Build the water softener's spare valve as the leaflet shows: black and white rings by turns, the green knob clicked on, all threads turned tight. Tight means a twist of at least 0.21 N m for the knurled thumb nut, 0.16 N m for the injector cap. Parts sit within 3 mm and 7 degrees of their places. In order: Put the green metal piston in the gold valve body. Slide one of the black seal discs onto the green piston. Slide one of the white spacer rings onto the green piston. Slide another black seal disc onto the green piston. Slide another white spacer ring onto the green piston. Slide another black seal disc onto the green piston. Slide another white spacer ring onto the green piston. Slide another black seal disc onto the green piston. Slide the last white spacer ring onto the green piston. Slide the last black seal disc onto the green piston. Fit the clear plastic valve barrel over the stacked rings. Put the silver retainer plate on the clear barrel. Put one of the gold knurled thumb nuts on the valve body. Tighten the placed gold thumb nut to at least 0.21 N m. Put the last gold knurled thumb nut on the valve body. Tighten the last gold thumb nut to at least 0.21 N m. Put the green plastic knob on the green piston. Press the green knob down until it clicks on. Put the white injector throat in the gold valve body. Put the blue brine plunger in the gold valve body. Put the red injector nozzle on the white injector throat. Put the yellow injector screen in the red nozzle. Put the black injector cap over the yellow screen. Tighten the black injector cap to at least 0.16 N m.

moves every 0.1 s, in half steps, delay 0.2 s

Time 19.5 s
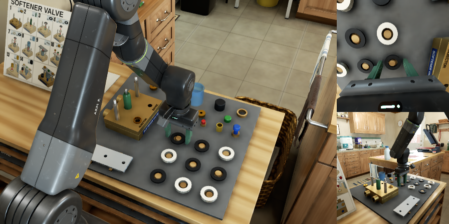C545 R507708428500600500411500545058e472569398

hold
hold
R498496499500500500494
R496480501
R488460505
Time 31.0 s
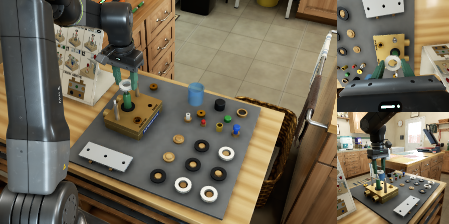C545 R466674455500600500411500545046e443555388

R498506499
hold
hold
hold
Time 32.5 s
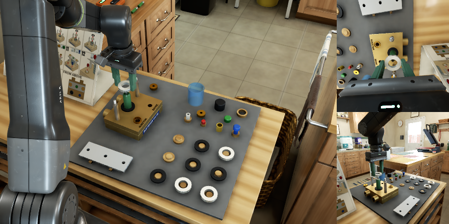C545 R466680455500600500411500545046e443558392

R499542498
R499548496
R501544496
R501536498
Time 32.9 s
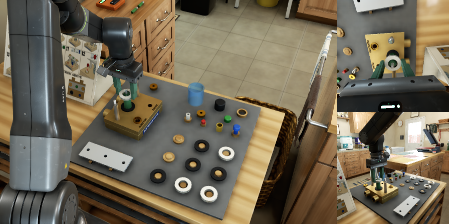C545 R465688455500600500411500545046e444562398

R501524498
R501516498
R501508498
R501504498
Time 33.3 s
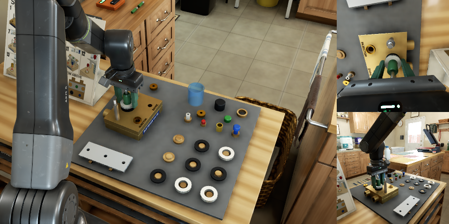C545 R466696455500600500411500545046e444565402

hold
hold
hold
R499498498500500500512
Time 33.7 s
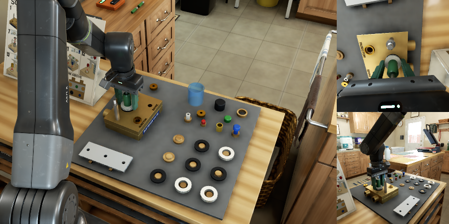C545 R465697455500600500411500545046e444565402

hold
hold
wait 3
R501488498
R501468498
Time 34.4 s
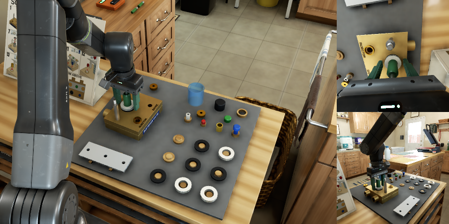C545 R465697455500600500411500545058e444565402

R501444496
R502422494
R508414481
R517426457
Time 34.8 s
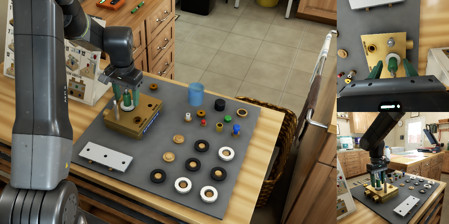C545 R466688455500600500411500545058e444560395

R528448433
R536472417
R538492407
R539506405
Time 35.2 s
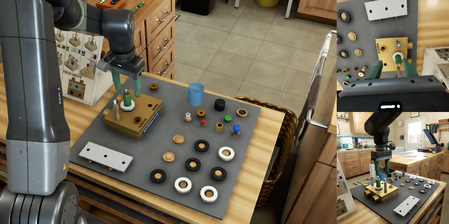C545 R470674444500600500411500545058e445551380

R536516407
R536526408
R537534411
R537540413
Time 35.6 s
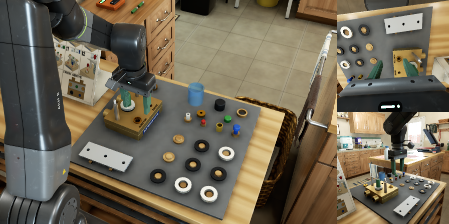C545 R478676424500600500411500545058e449547371

R534546416
R532552420
R530556430
R524558440
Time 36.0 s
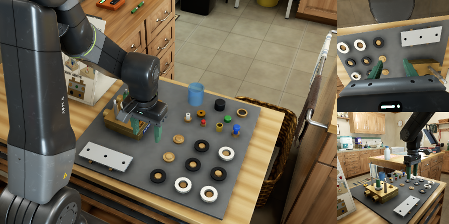C545 R487687403500600500411500545058e455548371

R517554457
R510544474
R505532485
R502522492
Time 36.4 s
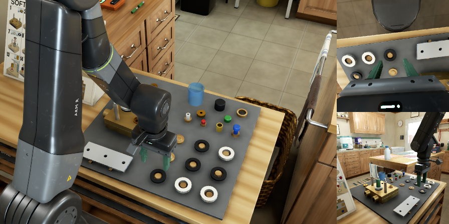C545 R491698393500600500411500545058e464553378

R501512496
R499506498
R498502499
R498502499
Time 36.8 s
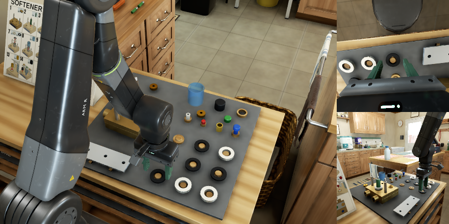C545 R491703392500600500411500545058e466556381

hold
hold
hold
hold
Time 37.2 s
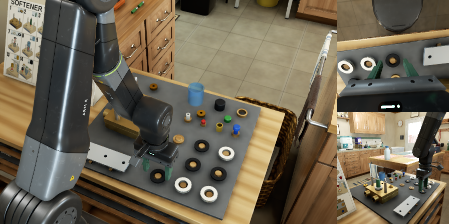C545 R491703392500600500411500545058e466556382

hold
hold
R498500499
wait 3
R500508500
R501518502
R501520502
R500514500
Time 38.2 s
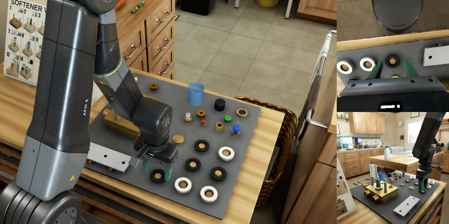C545 R491705392500600500411500545058e468558384

R500508500
R500504500
hold
hold
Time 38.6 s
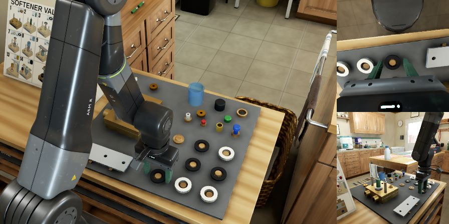C545 R491708393500600500411500545058e469559387

hold
R499498498500500500483
hold
hold
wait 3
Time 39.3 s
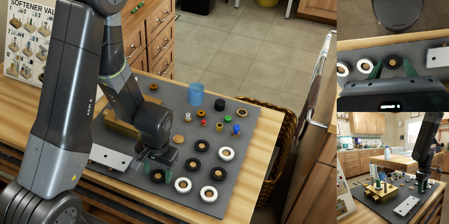C545 R491708392500600500411500545046e469559387

R498490501
R496472507500500500494
R488454526
R477442547
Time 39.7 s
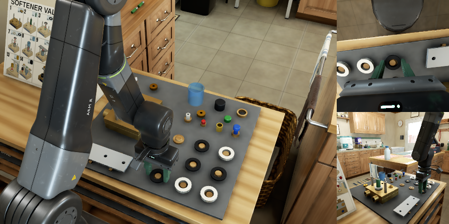C545 R491706393500600500411500545046e467557384

R470438566
R466440578
R464444583
R462448585
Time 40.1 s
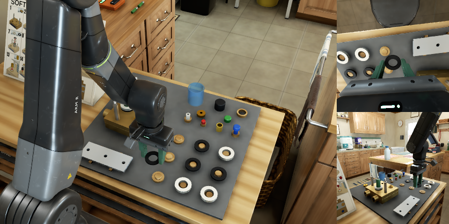C545 R485692407500600500411501545046e456551377

R462450585
R462454585
R463458587
R463460589
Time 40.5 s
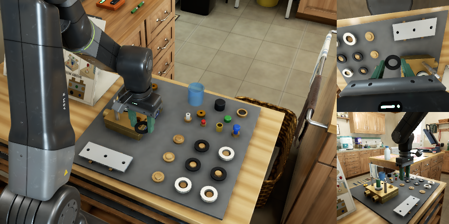C545 R477681426500600500411501545046e449550377

R461466588
R462474585
R468486572
R478500554
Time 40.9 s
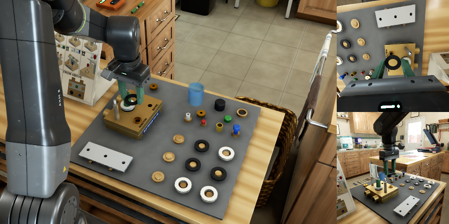C545 R470674444500600499411501545046e444552383

R486508533
R493512517
R496512505
R498508499
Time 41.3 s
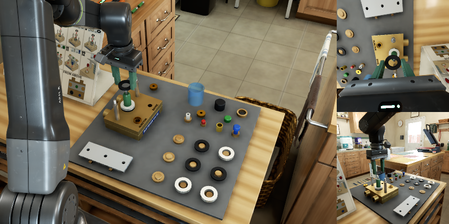C545 R466675455500600499411500545046e443556389

R501504498
hold
hold
hold
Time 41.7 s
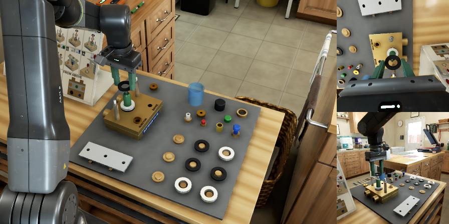C545 R465676456500600500411500545046e443556390

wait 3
R501498496
hold
hold
R499498498
R499502498
R499514498
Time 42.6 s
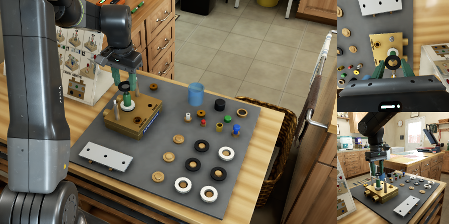C545 R466676455500600500411500545046e443556390

R501528496
R501534498
R499536498
R499540498
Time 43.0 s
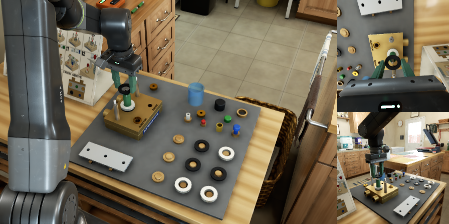C545 R466682455500600500411500545046e444558393

R501540496
R501536496
R501530498
R499520498
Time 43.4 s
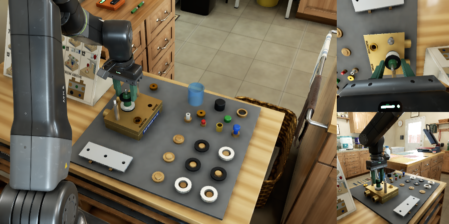C545 R466690455500600500411500545046e444562398

R501512498
R501506498
R501504498
hold
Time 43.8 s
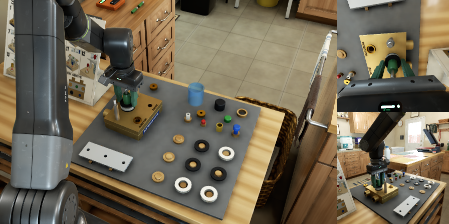C545 R466694455500600500411500545046e444564400

hold
hold
R501500498500500500512
hold
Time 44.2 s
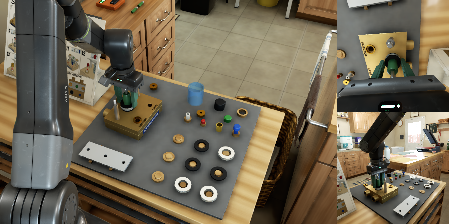C545 R465695455500600500411500545046e444564401

hold
R499498498
hold
hold
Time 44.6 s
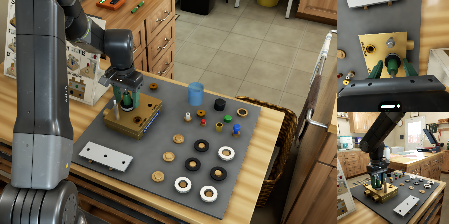C545 R465695455500600500411500545058e444564401

R501488498
R501468498
R501442496
R504420493
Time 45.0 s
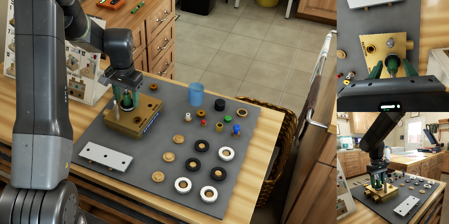C545 R465692455500600500411500545058e444563399

R513418477
R529434452
R544460430
R555484414
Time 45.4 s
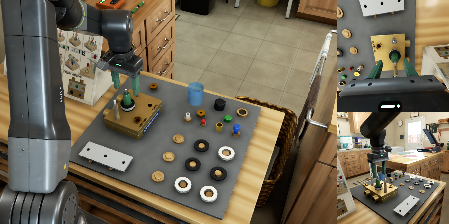C545 R470674448500600500411500545058e444554386

R557502408
R557516408
R557524408
R554528410
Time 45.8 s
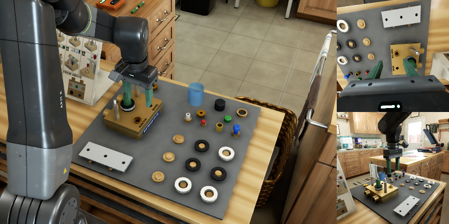C545 R481675431500600500411500545058e449549375

R554532412
R554536412
R553540414
R553544416
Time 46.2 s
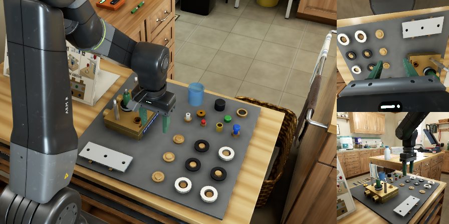C545 R493683411500600500411500545058e456548371

R549548419
R546550424
R540546435
R531540451
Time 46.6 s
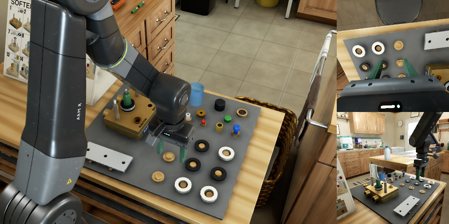C545 R503693393499600500411499545058e468552372

R519532464
R511522478
R505514489
R501508496
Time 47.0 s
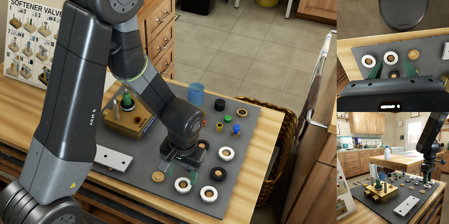C545 R509701385500600500411500545058e477556374

R500506500
R498502499
hold
hold
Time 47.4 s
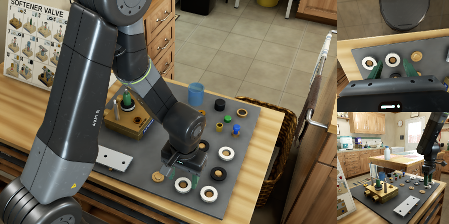C545 R509702384500600500411500545058e478557375

hold
hold
hold
R498500501
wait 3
R500512500
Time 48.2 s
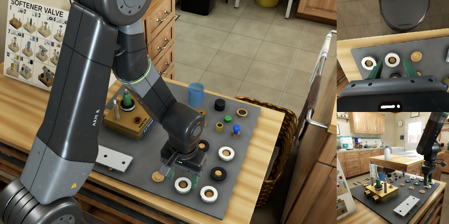C545 R509702384500600500411500545058e478557375

R500522500
R500522500
R500516500
R498510499
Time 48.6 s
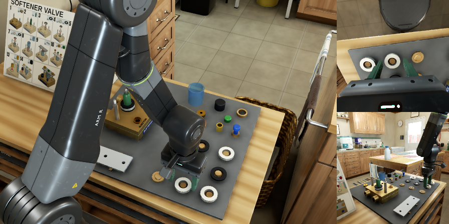C545 R509706385500600500411500545058e481559378

R499506498
hold
hold
R498498499
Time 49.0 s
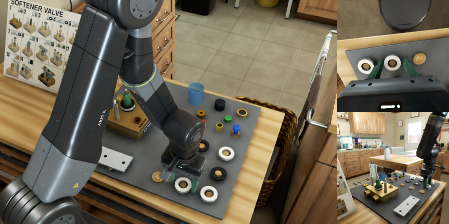C545 R509708385500600500411500545058e482561379

hold
R498498499500500500483
hold
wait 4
R498496499
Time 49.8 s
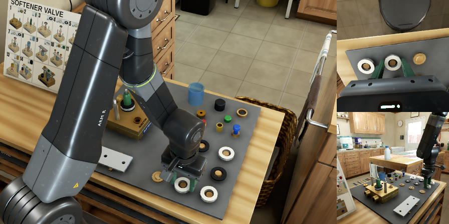C545 R509708385500600500411500545046e482561379

R495480503500500500494
R490460512
R475444534
R462438557
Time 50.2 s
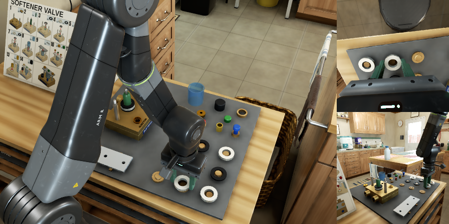C545 R508702387500600500411500545046e478558377

R453442572
R448450576
R447456580502500501500
R447458580
